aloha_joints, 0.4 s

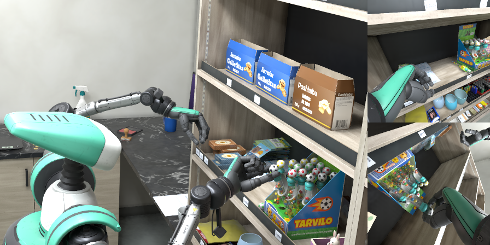R joints 98 87 -66 134 25 -31 -24, 502 -250 191, 91 -30 30, 32 95 1, 7, tips 15 32 124, 15 64 125, 7 43 67, -10 42 60, -22 41 54. L joints -8 109 44 112 118 -46 38, 472 196 124, 20 -56 -81, -95 10 -30, 5, tips 15 -37 125, 21 -57 125, 4 -57 125, -13 -57 122, -28 -60 109. Torso joints 294. Base. Camera -201 -1465 745, 33 89 -30, 94 -33 5
[-0.145, 1.904, 0.761, 1.960, 2.054, -0.808, 0.659, 0.05, 0.015, -0.037, 0.125, 0.021, -0.057, 0.125, 0.004, -0.057, 0.125, -0.013, -0.057, 0.122, -0.028, -0.060, 0.109, 1.709, 1.510, -1.151, 2.347, 0.439, -0.537, -0.422, 0.07, 0.015, 0.032, 0.124, 0.015, 0.064, 0.125, 0.007, 0.043, 0.067, -0.010, 0.042, 0.060, -0.022, 0.041, 0.054, 0.294, 0.000, 0.000, 0.000]

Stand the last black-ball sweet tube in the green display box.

[-0.145, 1.904, 0.761, 1.960, 2.054, -0.808, 0.659, 0.06, 0.015, -0.037, 0.124, 0.021, -0.057, 0.125, 0.004, -0.057, 0.125, -0.013, -0.057, 0.122, -0.028, -0.059, 0.109, 1.697, 1.520, -1.155, 2.357, 0.409, -0.532, -0.398, 0.00, 0.015, 0.035, 0.123, 0.016, 0.059, 0.124, 0.007, 0.044, 0.067, -0.010, 0.041, 0.059, -0.021, 0.041, 0.053, 0.294, 0.000, 0.000, 0.000]
